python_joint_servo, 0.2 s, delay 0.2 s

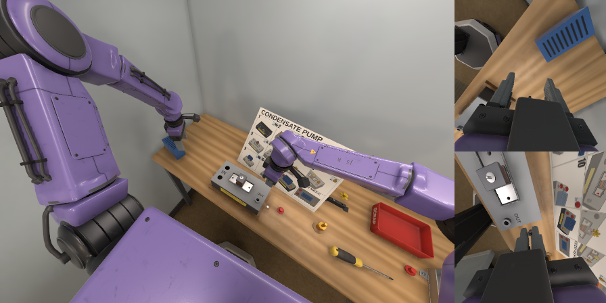R joints 98 20 77 104 67 95 158, 420 1 156, -1 -1 -100, 97 -25 0, 10. L joints 152 25 -18 111 -10 -42 117, 431 427 151, 0 0 -100, 89 45 0, 60. Torso joints 800. Base. Camera 116 34 688, 54 27 -80, 45 -89 0
right.servo_j([1.712, 0.351, 1.346, 1.816, 1.168, 1.653, 2.762])
right.gripper.move(0.010)
left.servo_j([2.661, 0.433, -0.309, 1.936, -0.175, -0.738, 2.044])
left.gripper.move(0.060)
torso.move(0.800)
base.move(0.000, 0.000, 0.000)

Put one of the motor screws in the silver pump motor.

right.servo_j([1.616, 0.133, 1.322, 1.693, 1.115, 1.586, 2.791])
right.gripper.move(0.000)
left.servo_j([2.661, 0.432, -0.308, 1.937, -0.174, -0.738, 2.046])
